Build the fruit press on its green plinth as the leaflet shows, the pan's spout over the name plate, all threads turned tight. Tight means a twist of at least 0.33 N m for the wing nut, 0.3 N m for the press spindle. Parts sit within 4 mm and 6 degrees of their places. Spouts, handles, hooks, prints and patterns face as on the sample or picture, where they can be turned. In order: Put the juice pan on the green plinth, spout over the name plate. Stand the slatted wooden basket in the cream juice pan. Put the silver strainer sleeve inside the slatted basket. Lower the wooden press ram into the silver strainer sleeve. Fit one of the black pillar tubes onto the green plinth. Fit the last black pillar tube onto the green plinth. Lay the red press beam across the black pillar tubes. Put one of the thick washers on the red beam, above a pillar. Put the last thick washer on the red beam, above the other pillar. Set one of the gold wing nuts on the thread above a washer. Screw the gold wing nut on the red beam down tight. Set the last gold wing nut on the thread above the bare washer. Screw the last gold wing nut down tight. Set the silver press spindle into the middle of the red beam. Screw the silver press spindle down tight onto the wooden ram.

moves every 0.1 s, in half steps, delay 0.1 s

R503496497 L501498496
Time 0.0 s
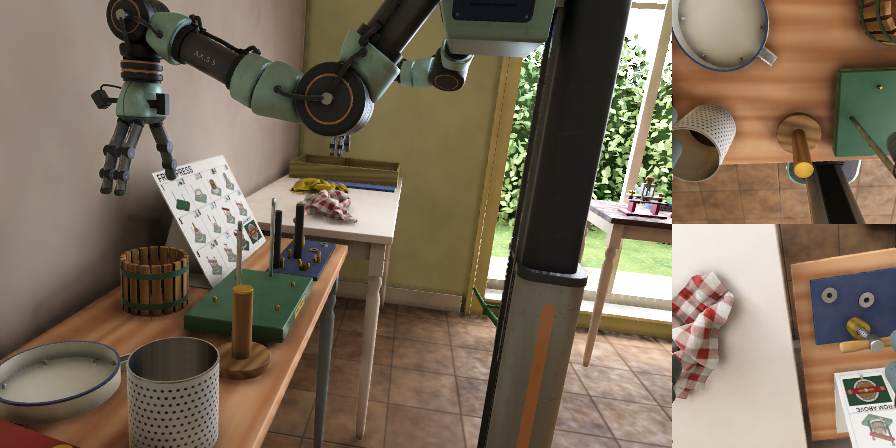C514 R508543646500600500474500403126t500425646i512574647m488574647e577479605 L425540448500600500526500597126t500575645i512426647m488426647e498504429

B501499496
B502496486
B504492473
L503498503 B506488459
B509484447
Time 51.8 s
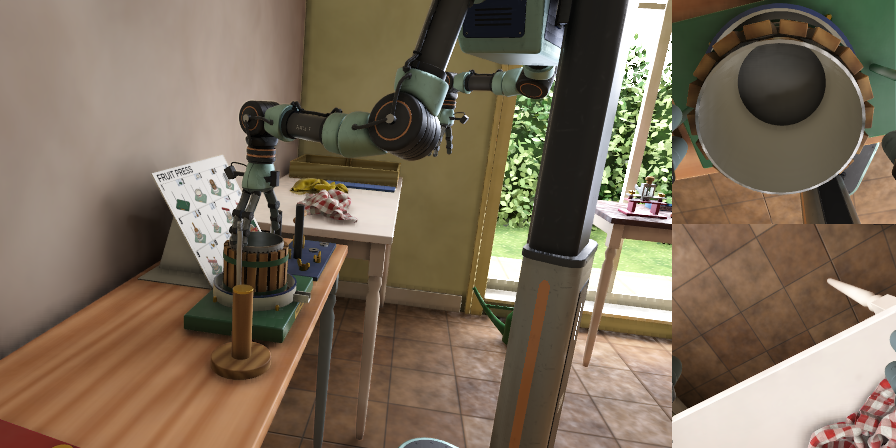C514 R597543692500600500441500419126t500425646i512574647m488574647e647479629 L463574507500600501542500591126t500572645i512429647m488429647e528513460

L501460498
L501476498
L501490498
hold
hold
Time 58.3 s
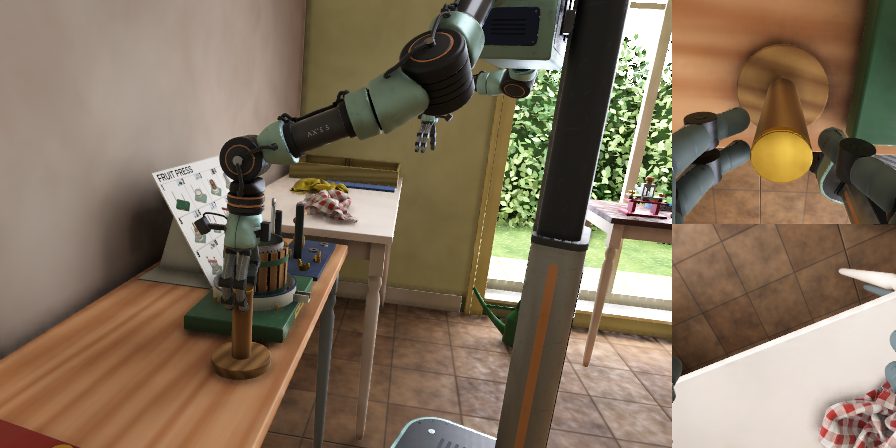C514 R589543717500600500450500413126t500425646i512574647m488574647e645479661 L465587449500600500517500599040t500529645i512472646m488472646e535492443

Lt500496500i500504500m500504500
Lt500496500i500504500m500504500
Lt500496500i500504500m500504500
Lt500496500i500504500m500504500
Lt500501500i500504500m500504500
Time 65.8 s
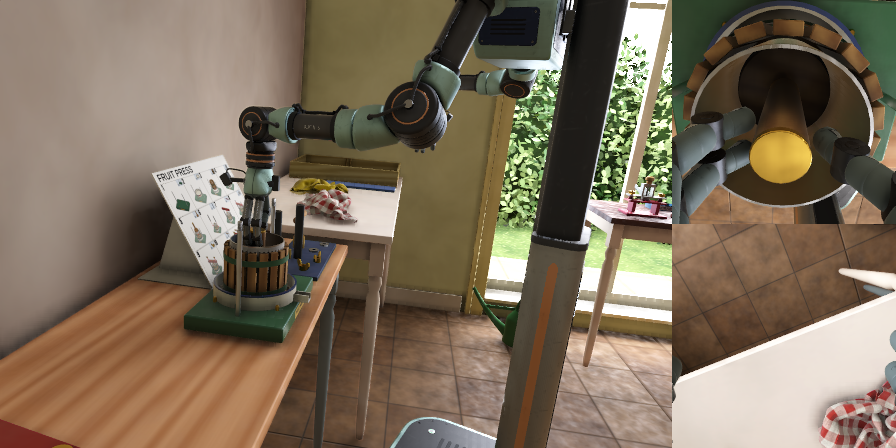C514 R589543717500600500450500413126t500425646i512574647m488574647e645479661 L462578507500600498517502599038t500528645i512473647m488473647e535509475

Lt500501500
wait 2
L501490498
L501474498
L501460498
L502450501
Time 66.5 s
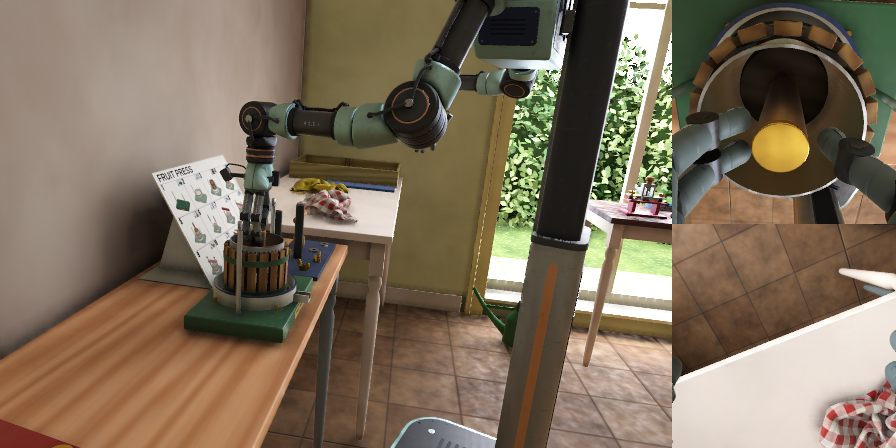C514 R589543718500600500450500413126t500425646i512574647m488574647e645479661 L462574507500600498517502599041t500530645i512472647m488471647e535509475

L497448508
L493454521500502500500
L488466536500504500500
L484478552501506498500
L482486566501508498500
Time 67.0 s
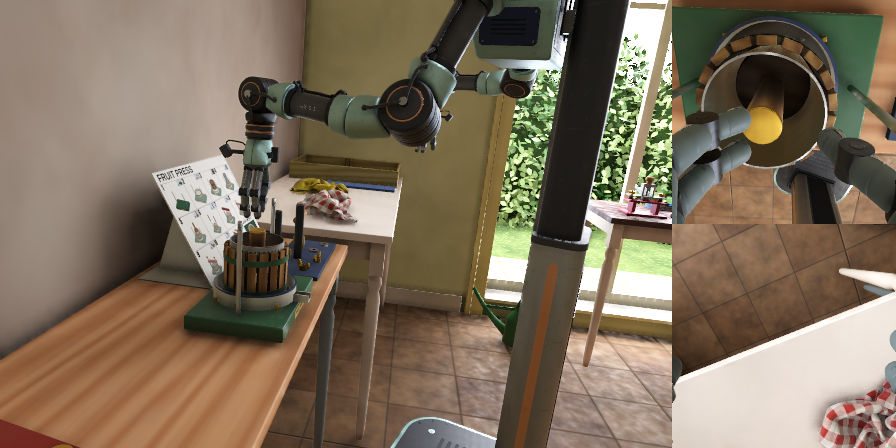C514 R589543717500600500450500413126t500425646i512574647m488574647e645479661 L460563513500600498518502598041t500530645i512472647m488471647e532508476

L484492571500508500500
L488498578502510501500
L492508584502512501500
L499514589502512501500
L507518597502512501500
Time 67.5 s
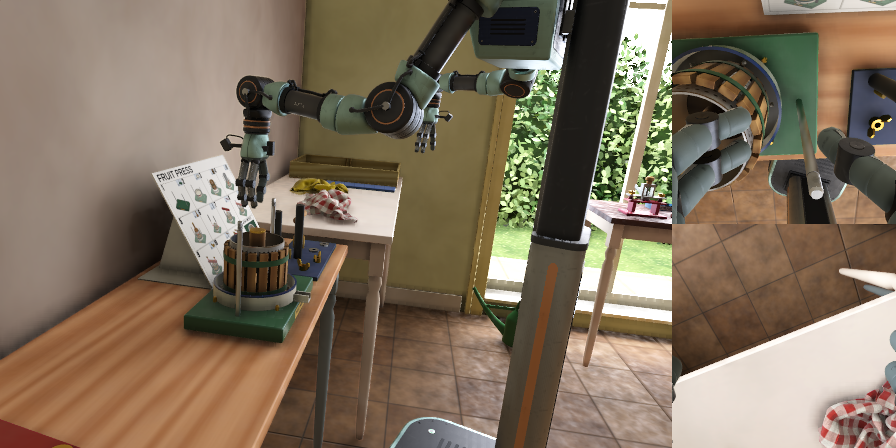C514 R589543718500600500450500413126t500425646i512574647m488574647e646479661 L457563534501600499527501596041t500530645i512472647m488471647e528508496

L515518598499514502500
L522518594499514502500
L526516589502512501500
L529514576502508501500
L530512561502506501500
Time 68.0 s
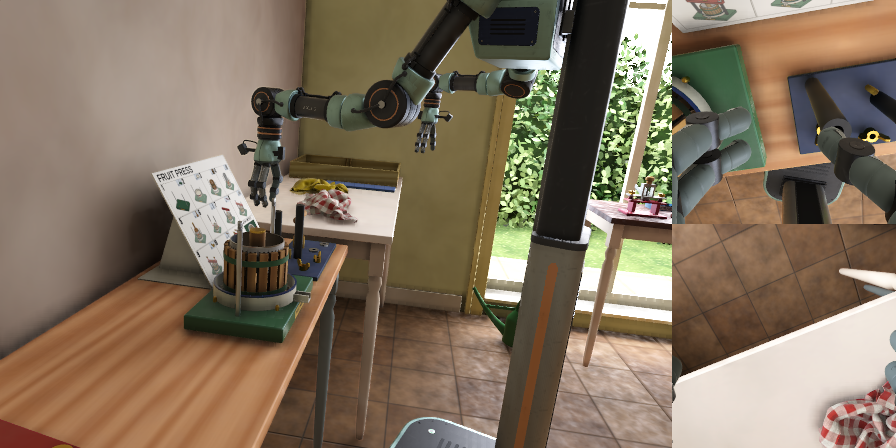C514 R589543718500600500450500413126t500425646i512574647m488574647e646479661 L461568560500600499539500592041t500530645i512472647m488471647e529505517

L523508544502504501500
L516504527
L507502511
hold
L501498496
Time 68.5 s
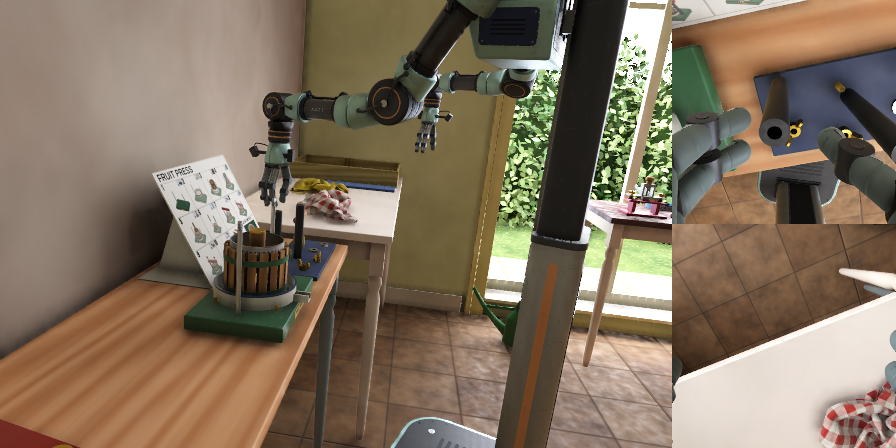C514 R590543718500600500450500413126t500425646i512574647m488574647e646479661 L466570569500600500541500591041t500530645i512472647m488471647e531503525

L501498496500502500500
L501498496
hold
L505508493
L507528486
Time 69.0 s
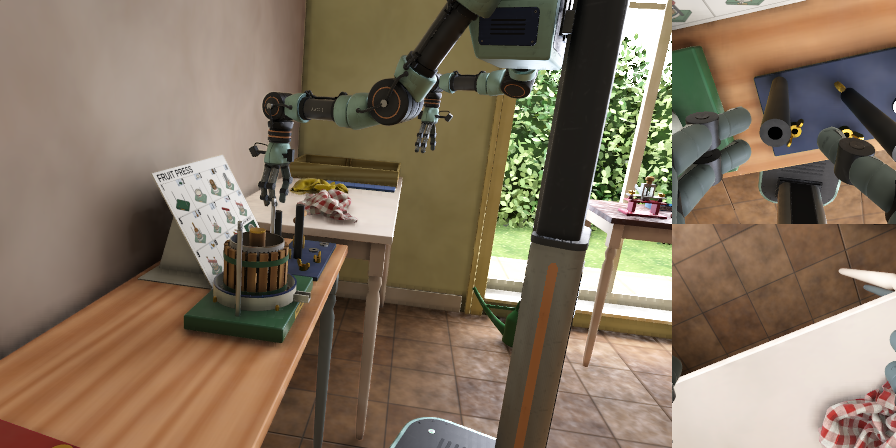C514 R589543718500600500450500413126t500425646i512574647m488574647e646479661 L466570569500600500542500591041t500530645i512472647m488471647e531503525

L508548482
L507560486
L505558493502500501500
L501544496
L501528496
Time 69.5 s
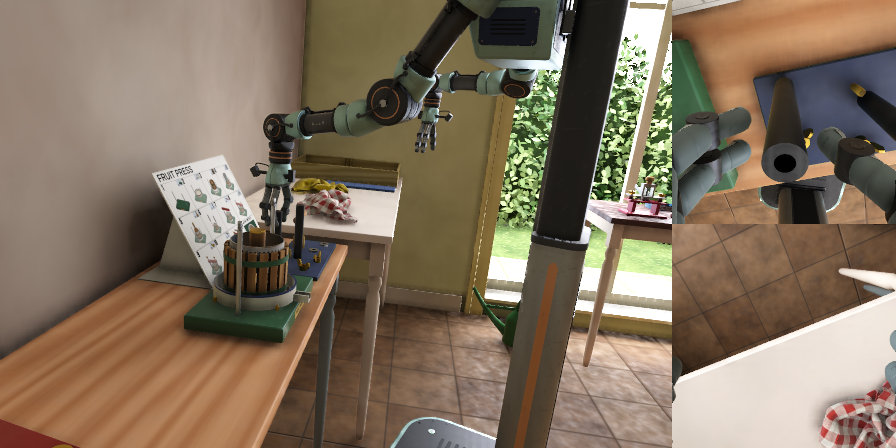C514 R589543718500600500450500413126t500425646i512574647m488574647e646479661 L467584567500600500542500591041t500530645i512472647m488471647e531503523

hold
hold
hold
hold
L501498498
Lt500496500i500504500m500504500
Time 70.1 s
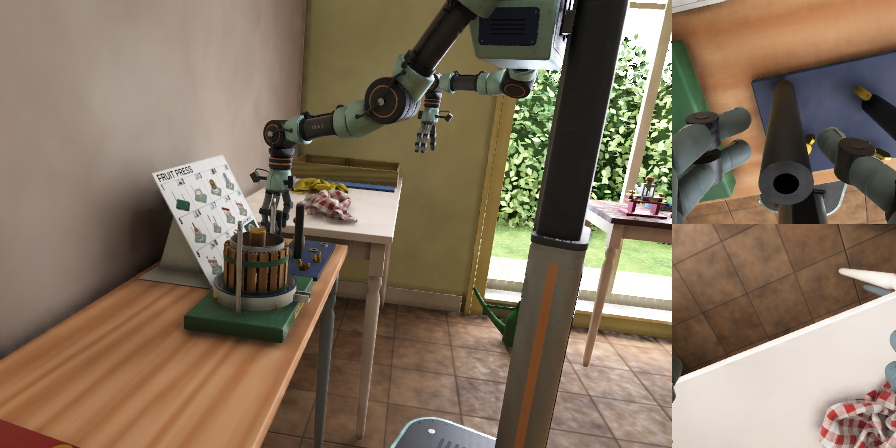C514 R589543718500600500450500413126t500425646i512574647m488574647e646479661 L467587567500600500542500591041t500530645i512472647m488471647e530503523

Lt500495500i500505500m500505500
L500498500i500505500m500505500
Lt500495500i500505500m500505500
Lt500495500i500505500m500505500
Lt500495500i500505500m500505500
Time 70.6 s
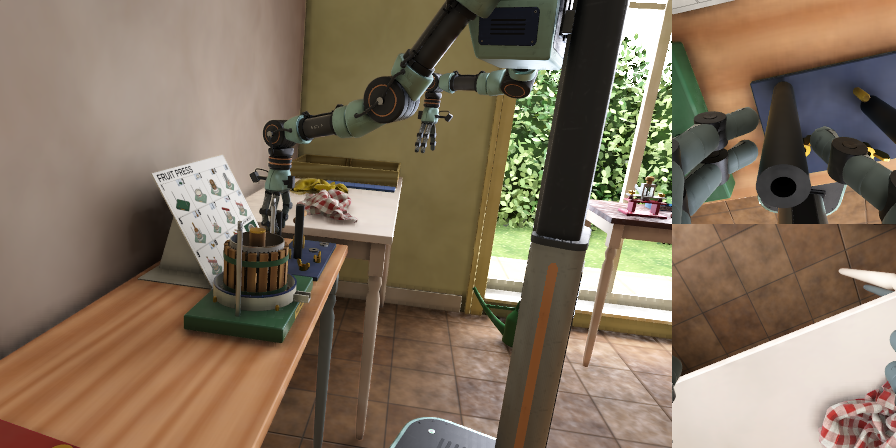C514 R589543718500600500450500413126t500425646i512574647m488574647e646479661 L467587567500600500542500591031t500525645i512477647m488476647e529502524

Lt500495500i500505500m500505500
Lt500495500i500505500m500505500
Lt500495500i500505500m500505500
Lt500495500i500505500m500505500
Lt500501500i500501500m500505500
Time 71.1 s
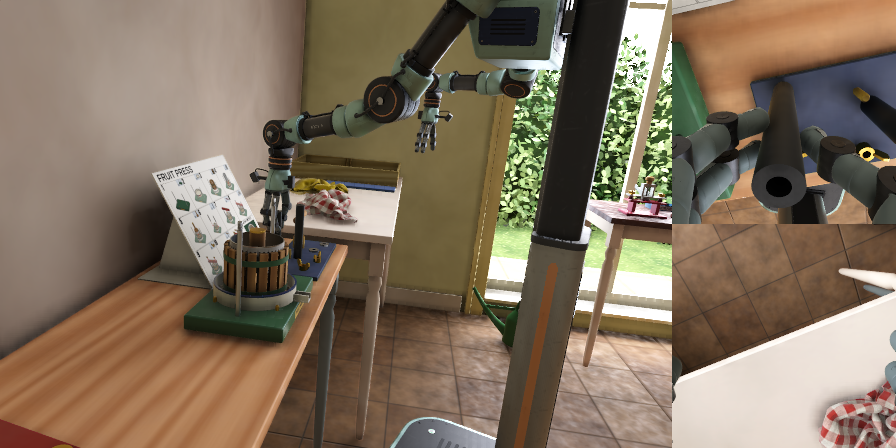C514 R589543718500600500450500413126t500425646i512574647m488574647e646479661 L467587567500600500542500591017t500518645i512483647m488483647e529502524

Lt500496498i500503498m500503498
Lt500488495i500509497m500508497
Lt500481492i500512495m500511495
Lt500486495i500510497m500508497
Lm500509497
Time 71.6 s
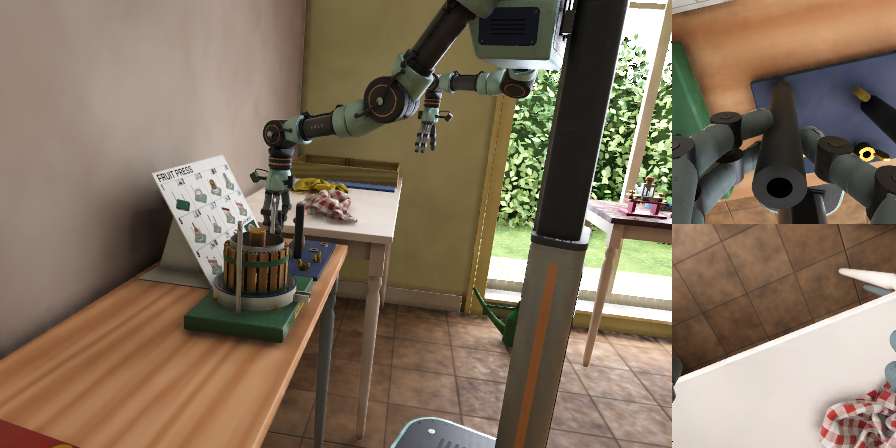C514 R589543718500600500450500413126t500425646i512574647m488574647e646479661 L467587567500600500542500591013t500516645i512485646m488485646e529502524

L499498496m500510496
Li500510496
L501498496
hold
hold
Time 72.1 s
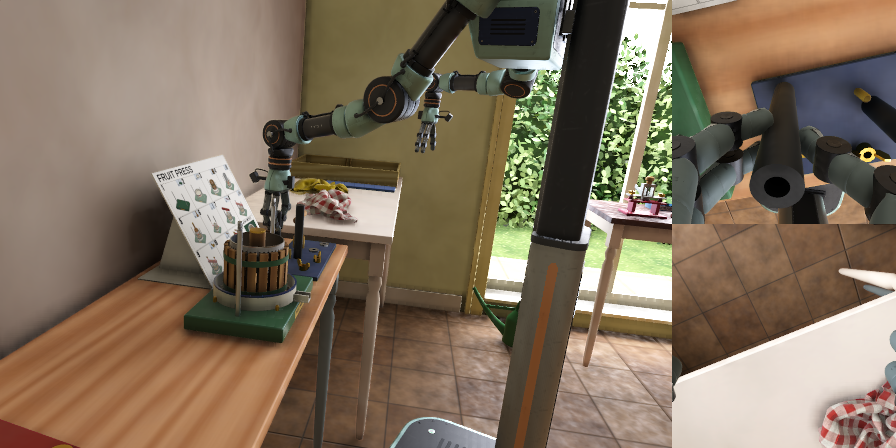C514 R589543718500600500450500413126t500425646i512574647m488574647e646479661 L467587567500600500542500591013t500516645i512485646m488485646e529502523

L501482496
L501468496
L499452496
L498442489
L490444473500504500500t500485494i500511496m500511496
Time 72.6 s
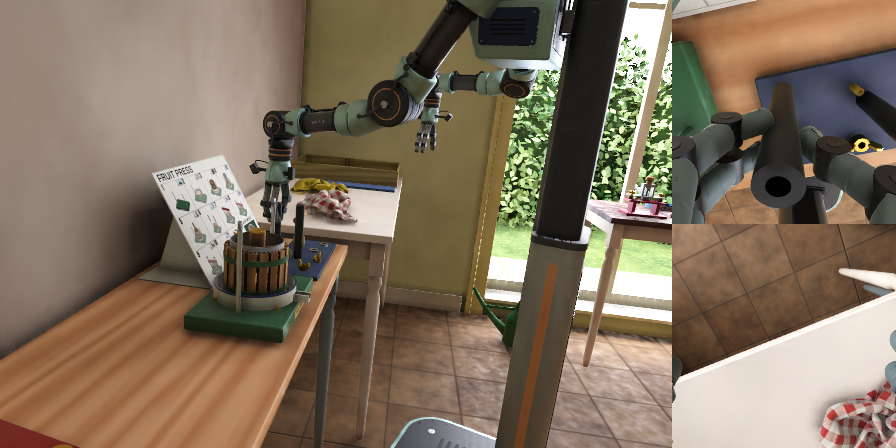C514 R589543718500600500450500413126t500425646i512574647m488574647e646479661 L467580566500600500542500591013t500516645i512485646m488486646e531504522

L483450456500506500500t500484493i500512495m500512495
L477446437500508500500t500482492i500514495m500514495
L474440423500510500500
L474436415498514499500
L476434411498516499500m500514494
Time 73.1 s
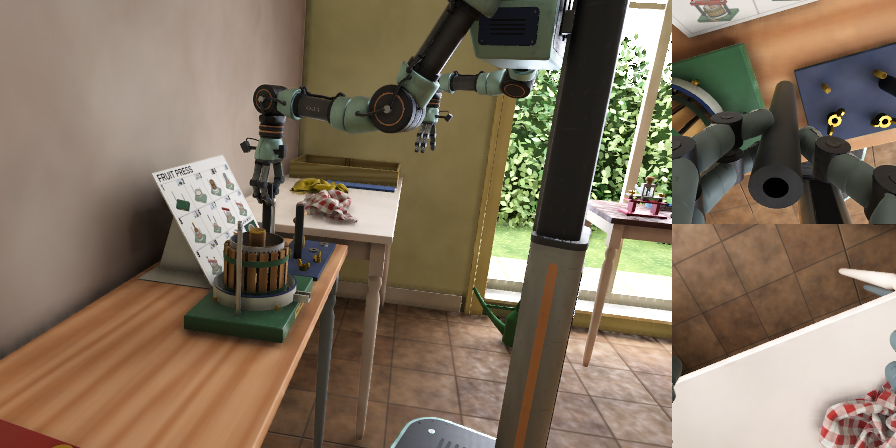C514 R589543718500600500450500413126t500425646i512574647m488574647e646479661 L461565552499600500548500588012t500515645i512486646m488486646e531507513

L478434410500516500500
L481434409500516500500
L484438412500516500500
L488444413500516500500
L491450408498518499500
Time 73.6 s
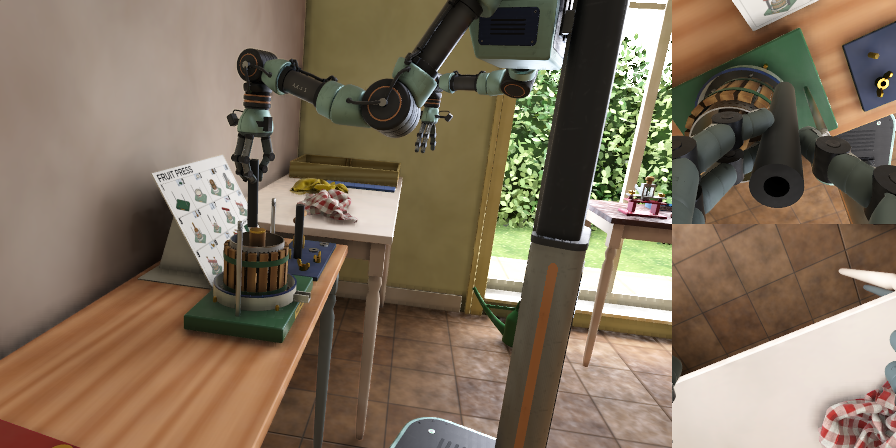C514 R589543718500600500450500413126t500425646i512574647m488574647e646479661 L456548529499600500561501579012t500515645i512486646m488486646e526507494

L494452401497520501500
L498454396500520500500
L502454395500518500500
L507456394500516500500
L510456398500516500500
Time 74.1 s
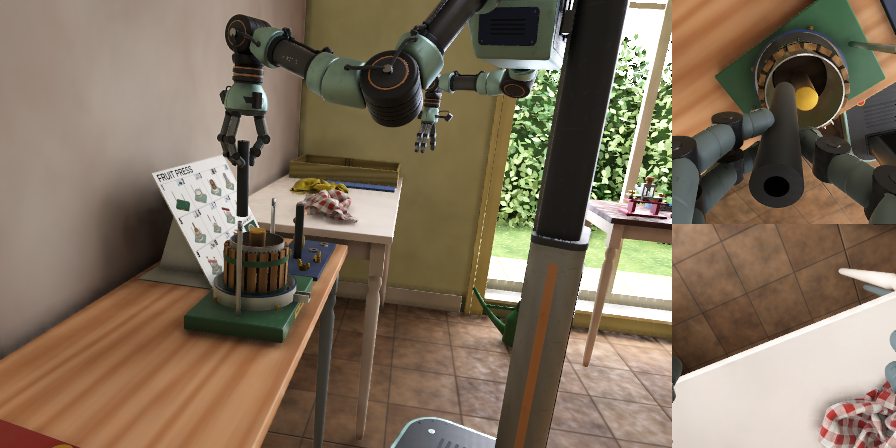C514 R589543717500600500450500413126t500425646i512574647m488574647e646479661 L455536502498600499574502567012t500515645i512486646m488486646e522499465

L510458408500514500500
L512466424500512500500
L511480443500508500500
L511494457500504500500
L510510472500502500500
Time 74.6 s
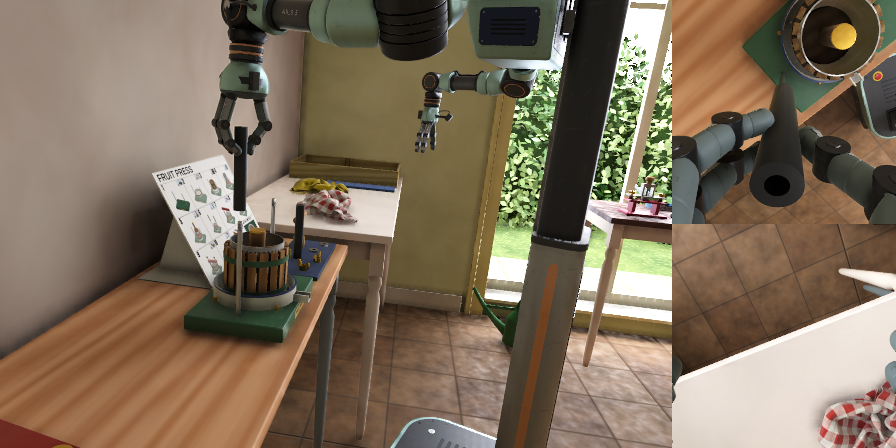C514 R589543717500600500450500413126t500425646i512574647m488574647e645479661 L457528481498600499581502559012t500515645i512486646m488486646e522474436

L507518481500502500500
L504512489
hold
hold
hold
hold
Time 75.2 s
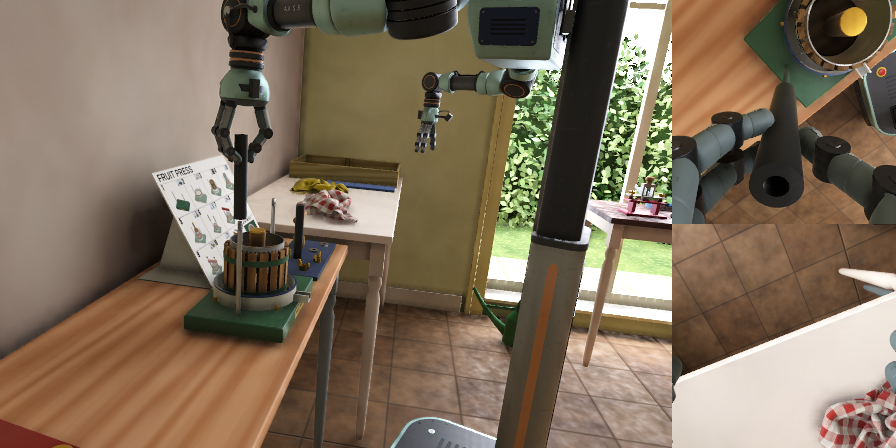C514 R589543717500600500450500413126t500425646i512574647m488574647e645479661 L458531478498600499581502558012t500515645i512486646m488486646e524468432

hold
L504498501
hold
hold
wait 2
L503500499
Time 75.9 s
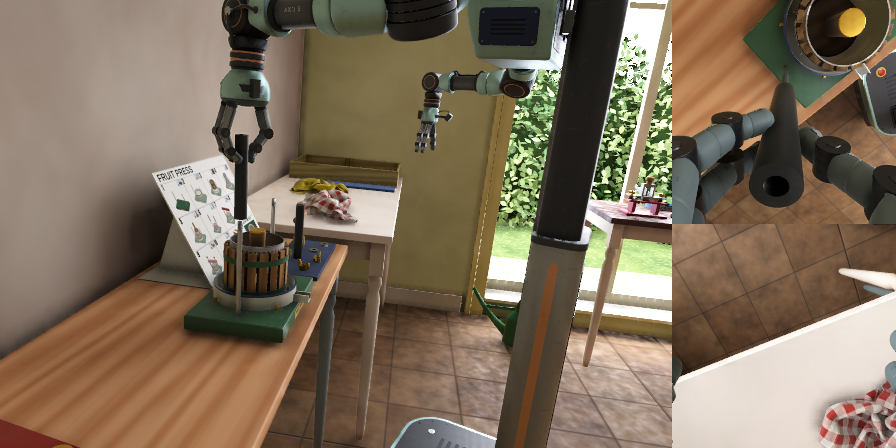C514 R589543717500600500450500413126t500425646i512574647m488574647e645479661 L458532478498600499581502558012t500515645i512486646m488486646e524469432

L500502500
L500506500
L503508499
L505508498
L505506498
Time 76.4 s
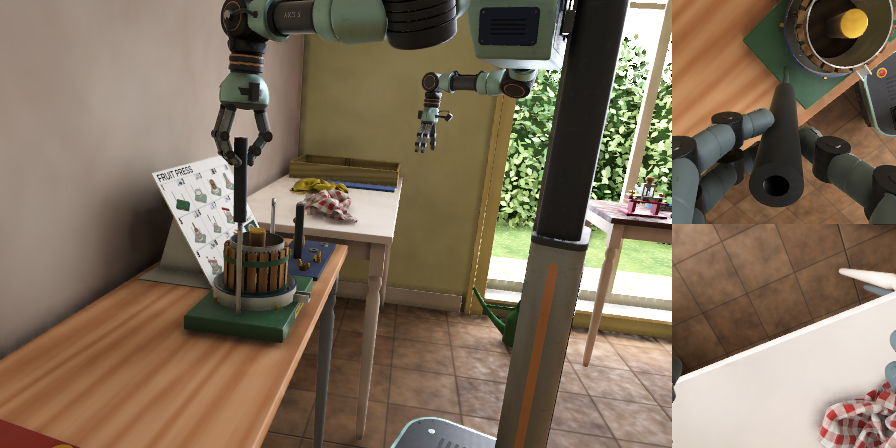C514 R589543717500600500450500413126t500425646i512574647m488574647e645479661 L458533479498600500581502558012t500515645i512486646m488486646e524471433

L505506498
L508508496
L508508496
L508506496
L507506498
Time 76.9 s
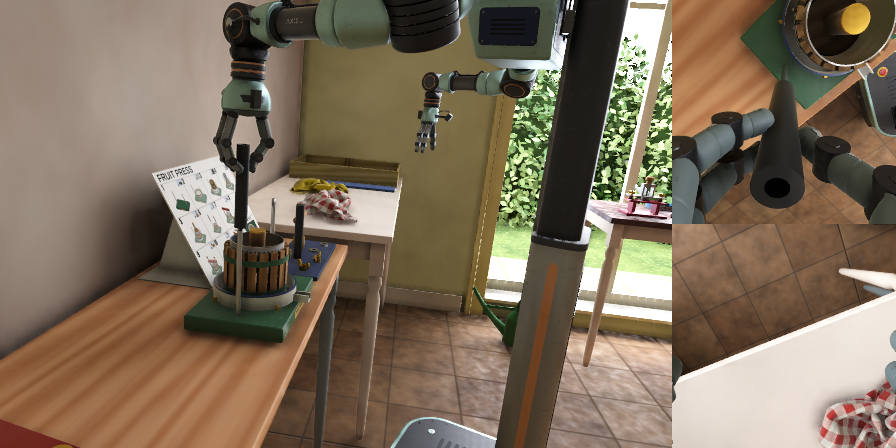C514 R589543717500600500450500413126t500425646i512574647m488574647e645479661 L459536478498600499581502558012t500515645i512486646m488486646e525472433

L505506498
L503508499
L503508499
hold
hold
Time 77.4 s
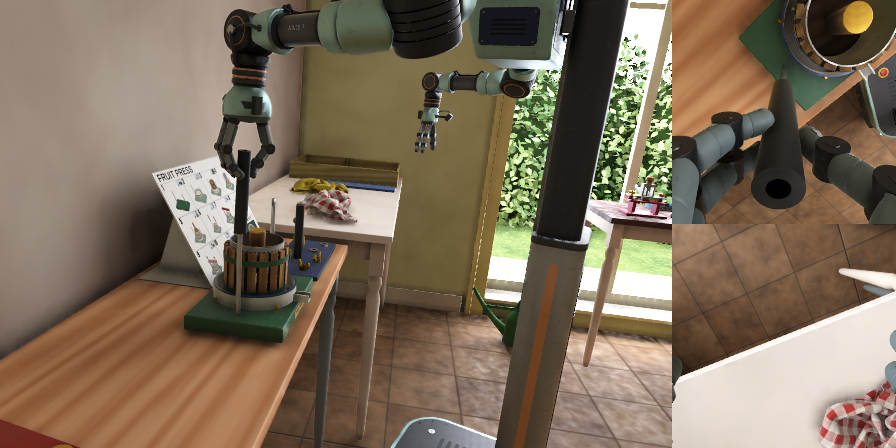C514 R589543717500600500450500413126t500425646i512574647m488574647e645479661 L459539478498600500581502558012t500515645i512486646m488486646e526474433

L503500499
L500516500
L497536501499500502500
L497560501
L497578501
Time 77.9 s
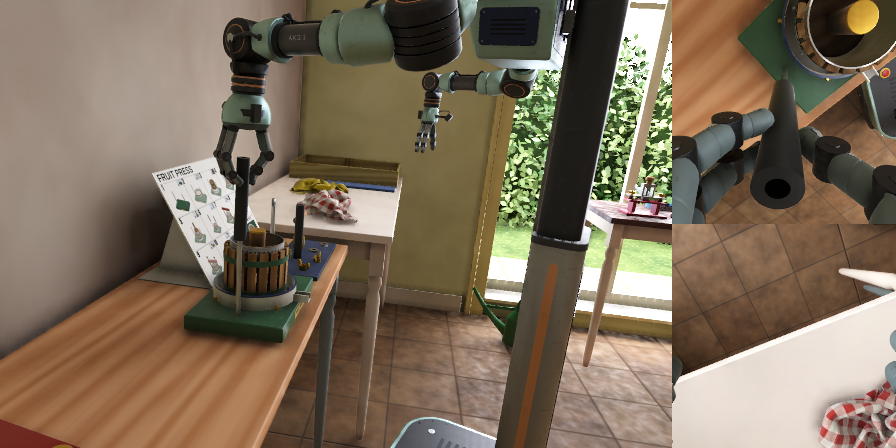C514 R589543717500600500450500413126t500425646i512574647m488574647e645479661 L459543478498600499581502558012t500515645i512486646m488486646e527479436

L500592500
L503598499
L503592499
L503582499
L502566501
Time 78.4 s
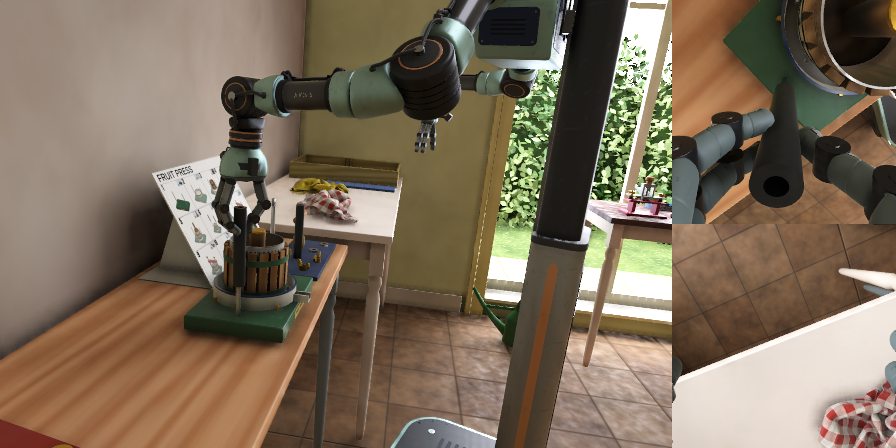C514 R589543717500600500450500413126t500425646i512574647m488574647e645479661 L458567478498600499581502558012t500515645i512486646m488486646e532495449

L503550499
L501534498
L501522498
L503510499
hold
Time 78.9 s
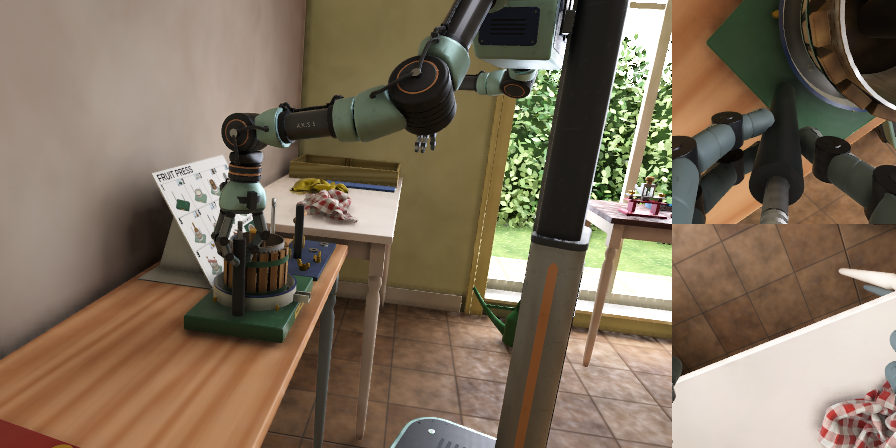C514 R589543717500600500450500413126t500425646i512574647m488574647e645479661 L458581478497600499581503558012t500515645i512486646m488486646e533500456

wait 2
L501498498t500487495i500511496m500510496
Lt500495499i500504499m500504499
Lt500501500i500499500m500499500
Lt500502500i500498500m500498500
Lt500503500i500497500m500497500
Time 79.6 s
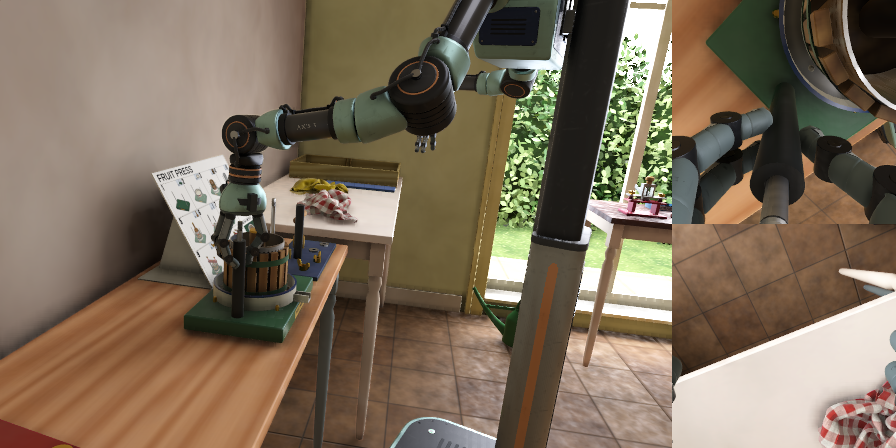C514 R589543717500600500450500413126t500425646i512574647m488574647e645479661 L458581478497600499581503558015t500517646i512484647m488484647e533500456

Lt500504500i500496500m500496500
Lt500508500i500491500m500491500
Lt500506500
Li500495500m500495500
hold
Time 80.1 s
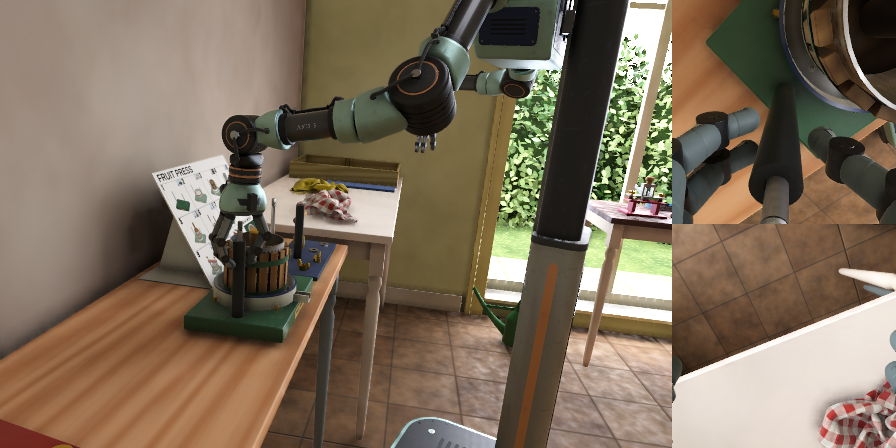C514 R589543717500600500450500413126t500425646i512574647m488574647e645479661 L458581478497600499581503558031t500525646i512476647m488476647e533500456

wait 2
L503496499
L503484499
L501466498
L501446498
L501430498
L501418496502500501500
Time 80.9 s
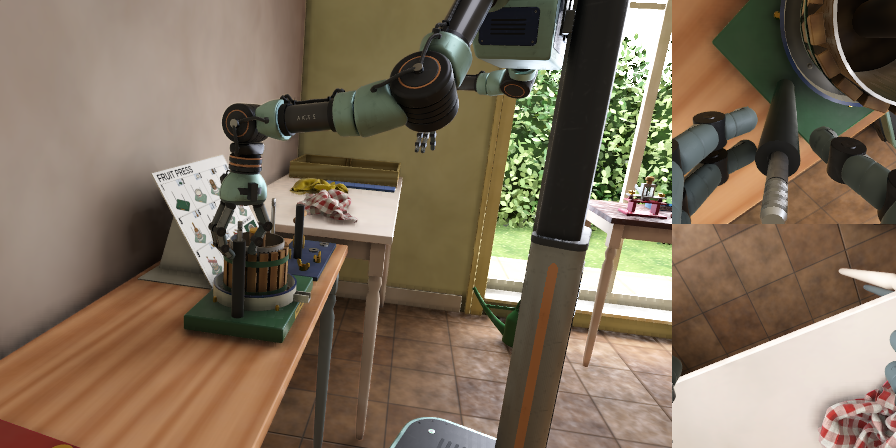C514 R589543717500600500450500413126t500425646i512574647m488574647e645479661 L458574479497600499581503558032t500525646i512475647m488475647e533498453

L501416498
L497428503
L491444507
L480458516
L471472524
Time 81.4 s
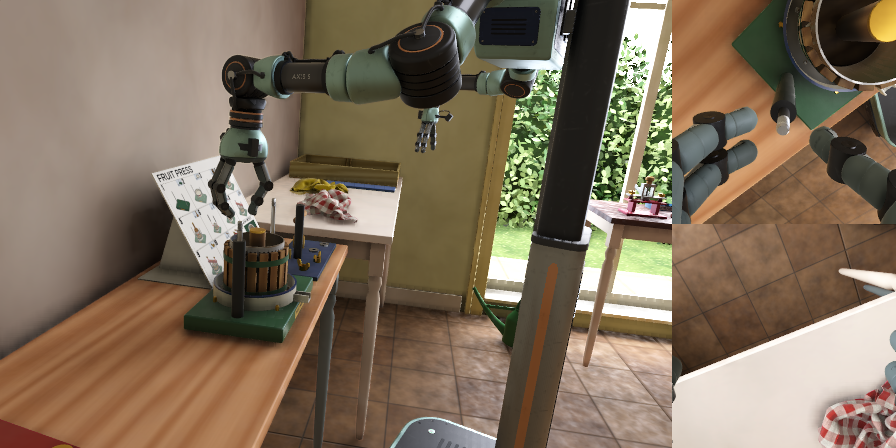C514 R589543717500600500450500413126t500425646i512574647m488574647e645479661 L457555479497600500581503558032t500525646i512475647m488475647e530489443

L467490529
L465506528
L471524524
L476538519
L485552514
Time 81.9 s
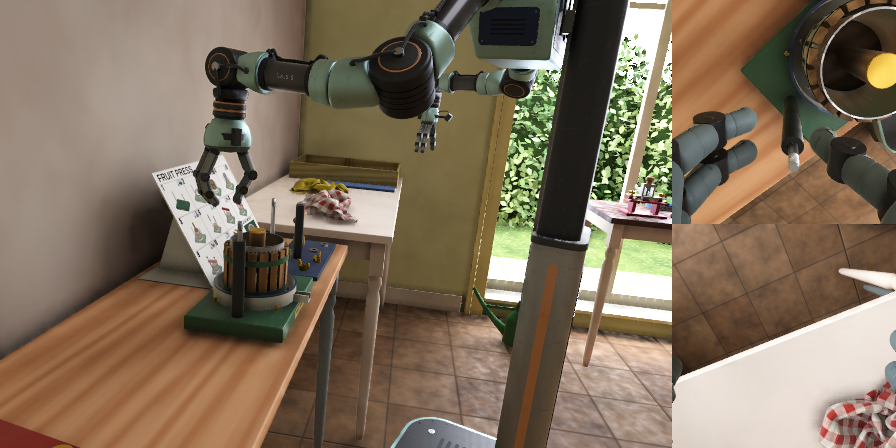C514 R589543717500600500450500413126t500425646i512574647m488574647e645479661 L448554486497600500581502558032t500525646i512475647m488475647e524495456

L489560509
L491552507
L494538504
L497518501
hold
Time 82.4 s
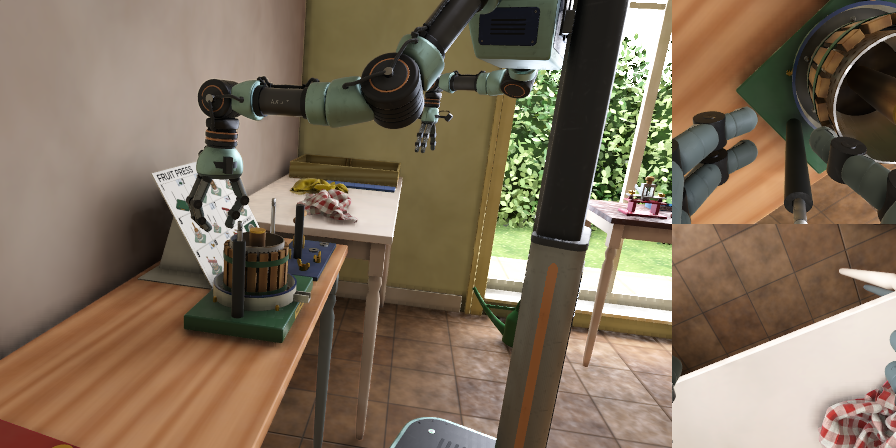C514 R589543717500600500450500413126t500425646i512574647m488574647e646479661 L445567490497600500581502558032t500525646i512475647m488475647e522499466

L503498499
hold
B500500499
B499502491
B496506476
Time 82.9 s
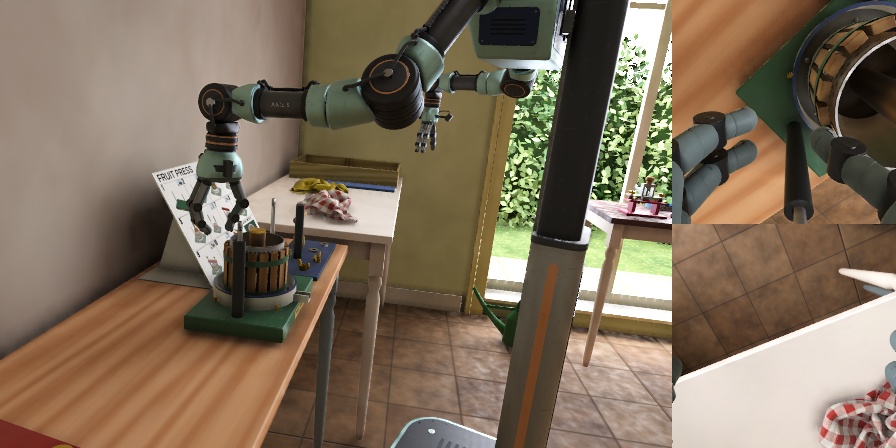C514 R590543717500600500450500413126t500425646i512574647m488574647e646479661 L445568490497600500581503558032t500525646i512475647m488475647e522500467

B493510460
B491513447
B490516436
B489517431
B489517431
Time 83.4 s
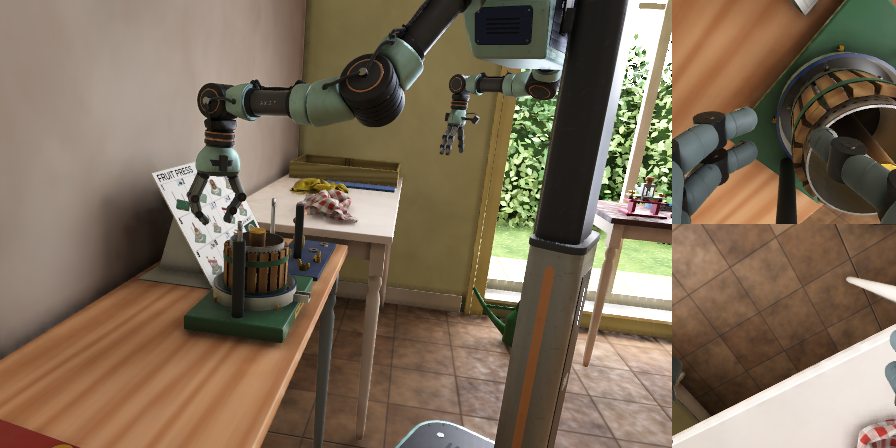C514 R618543712500600500437500422126t500425646i512574647m488574647e665478647 L440568510497600500589503545032t500525646i512475647m488475647e513500474

B490516436
B491514445
B493510458
B496506474
B499502488
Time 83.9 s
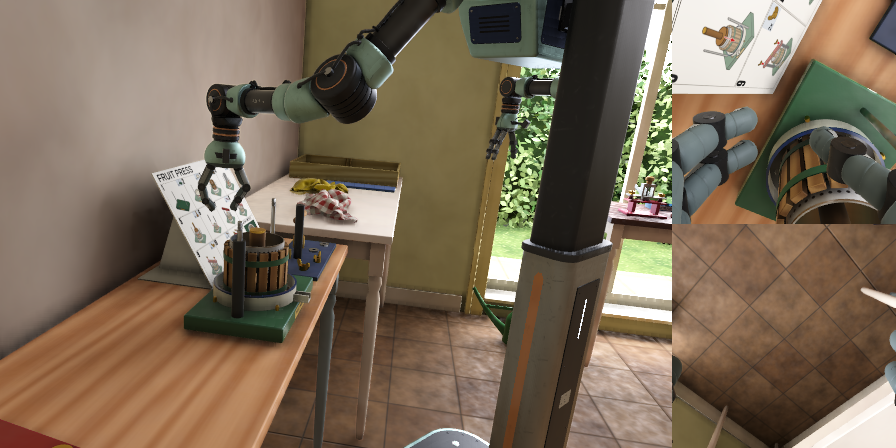C514 R656543696500600500422500438126t500425646i512574647m488574647e688479623 L438568537497600501597503524032t500525646i512475647m488475647e502500488

hold
hold
hold
hold
hold
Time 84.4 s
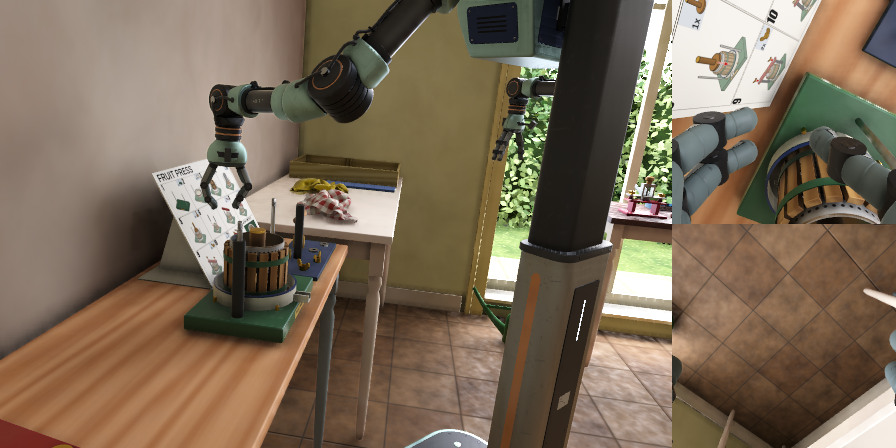C514 R660543695500600500421500439126t500425646i512574647m488574647e690479621 L438568541497600501598503522032t500525646i512475647m488475647e501500490

hold
hold
hold
L502498501t500501500
L513498511t500505500i500496500m500496500
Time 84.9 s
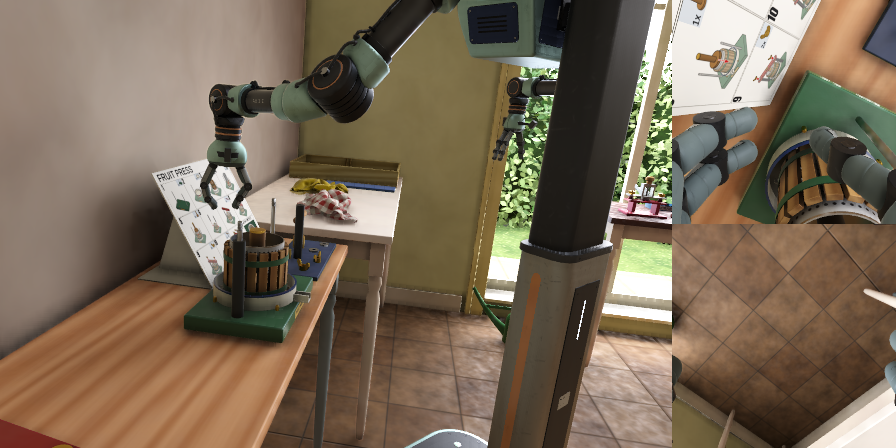C514 R660543694500600500421500439126t500425646i512574647m488574647e690479621 L438568541497600501598503522032t500525646i512475647m488475647e501500489

L526500524500502500500
L541502542m500496500
L552500558500504500500
L562500572499506497500
L569502581499506497500
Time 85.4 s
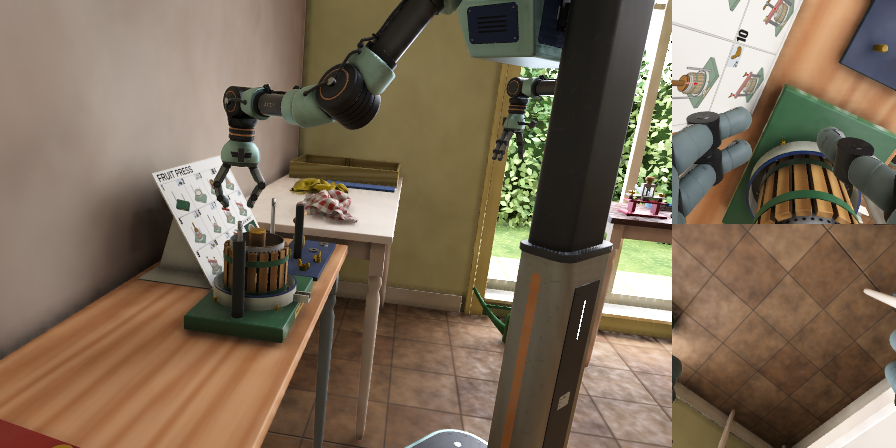C514 R660543694500600500421500439126t500425646i512574647m488574647e690479620 L446569549497600501598503520041t500530646i512471647m488471647e505503494

L574502585501506498500
L575502583501508498500
L574502580499508497500
L574502580499508497500
L569502577500506500500
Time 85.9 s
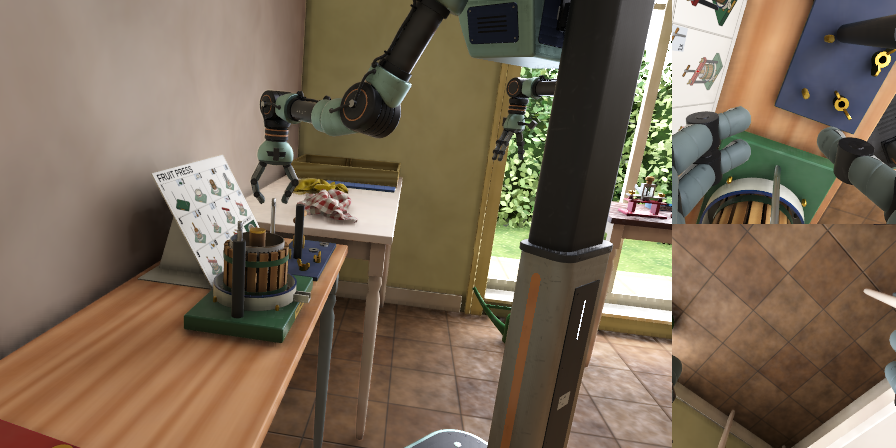C514 R660543694500600500421500439126t500425646i512574647m488574647e690479620 L465570572499600500599501514041t500530646i512471647m488471647e518509512

L557500566500504500500
L546500552
L533500535501502498500
L518500517
hold
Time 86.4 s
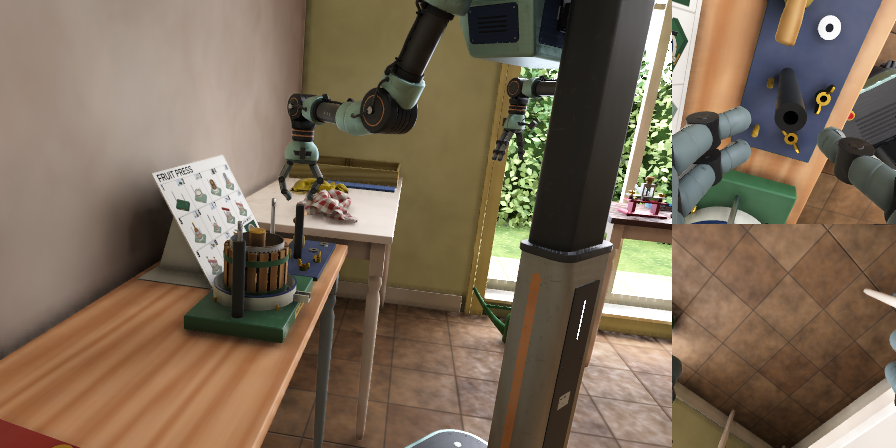C514 R660543694500600500421500439126t500425646i512574647m488574647e690479620 L480570589500600500599500510042t500530646i512471647m488471647e528509525

hold
hold
hold
L499498497
L497498497
L495500496
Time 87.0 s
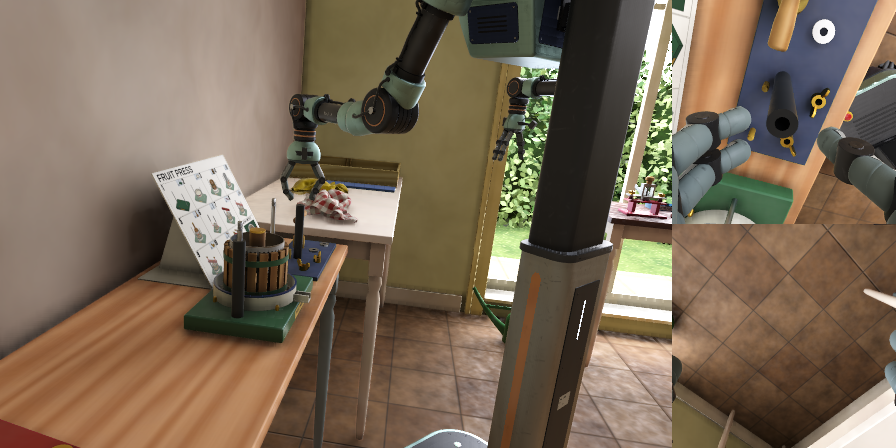C514 R660543694500600500421500439126t500425646i512574647m488574647e690479620 L481570590500600500600500510042t500530646i512471647m488471647e529509526

hold
hold
hold
L501518496t500498499i500502499m500502499
L503540497499502502500t500492498i500507499m500506499
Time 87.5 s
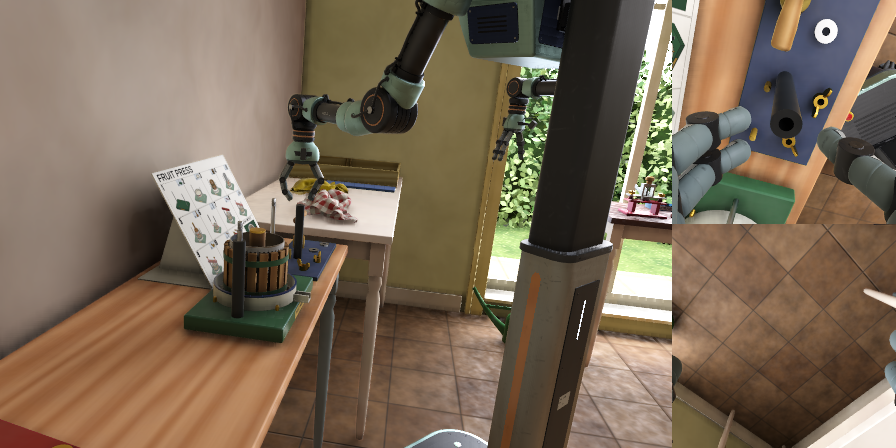C514 R660543694500600500421500439126t500425646i512574647m488574647e690479620 L480571590500600500600500510042t500530646i512471647m488471647e528508526

L501556496t500498500i500502500m500502500
L499558496t500492498i500507499m500506499
L499550496t500501501i500500501m500500501
L499536497
L501518498i500498500
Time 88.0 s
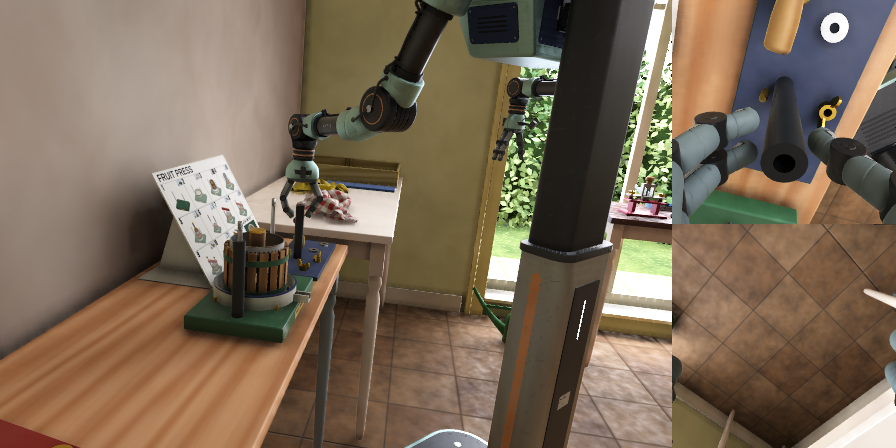C514 R660543694500600500421500439126t500425646i512574647m488574647e690479620 L480584589500600499600500509029t500523644i512477646m488476646e527508527

L501504496i500499500
hold
hold
Lt500496500i500504500m500505500
Lt500495500i500505500m500506500
